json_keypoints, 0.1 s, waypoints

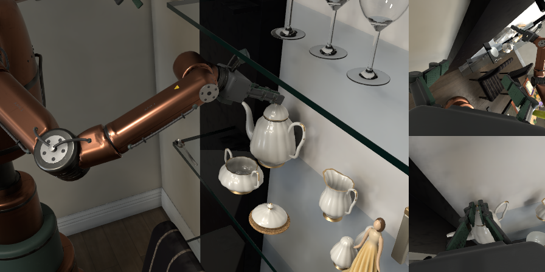R 715 -584 209, 89 -3 -45, -3 -100 -1, 11. L 546 58 305, 32 -68 -66, -67 -65 35, 138. Camera 62 -1468 777, 38 75 -54, 89 -45 0
{"right": {"points": [608.1, -580.8, 263.5, 715.7, -568.6, 209.5, 714.6, -599.8, 209.3]}, "left": {"points": [507.6, 140.3, 384.1, 492.8, 7.0, 332.7, 599.5, 109.8, 277.9]}}

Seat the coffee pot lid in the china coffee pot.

{"right": {"points": [607.0, -580.9, 258.0, 714.3, -574.7, 203.6, 713.6, -594.7, 203.6]}, "left": {"points": [507.0, 140.3, 383.9, 492.3, 6.9, 332.6, 599.0, 109.7, 277.8]}}
